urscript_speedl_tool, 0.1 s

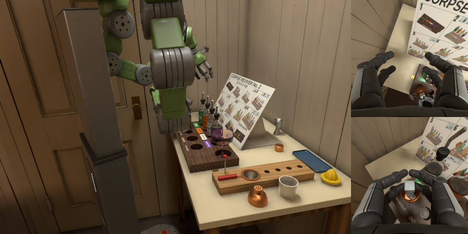R 26 390 1126, 44 56 70, 85 0 -53, 0, tips 19 -10 143, 18 6 142, -18 18 146, -18 -18 146. L 145 263 1266, 38 91 20, 47 0 -88, 65, tips 18 40 147, 18 -41 147, -18 -40 147, -18 40 147. Base. Camera 529, -3 36 93, 100 7 0

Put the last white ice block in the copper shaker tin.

speedl(in_tool([-0.012, -0.009, 0.008, 0.00, 0.00, 0.00]), a=5) # right
rq_move(255) # right
set_thumb([0.000, 0.000, 0.000]) # right
set_index([0.000, 0.000, 0.000]) # right
set_middle([0.000, 0.000, 0.000]) # right
set_ring([0.000, 0.000, 0.000]) # right
speedl(in_tool([0.000, 0.000, 0.000, 0.00, 0.00, 0.00]), a=5) # left
rq_move(124) # left
set_thumb([0.000, 0.000, 0.000]) # left
set_index([0.000, 0.000, 0.000]) # left
set_middle([0.000, 0.000, 0.000]) # left
set_ring([0.000, 0.000, 0.000]) # left
set_base([0.000, 0.000, 0.00])
